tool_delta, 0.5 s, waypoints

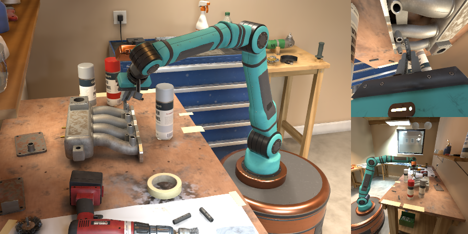R -169 574 1340, -37 80 47, -88 -14 -45, 10. Base. Camera 1614, 1 44 90, 100 -2 0

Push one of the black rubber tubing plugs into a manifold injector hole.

R567505482496470474490
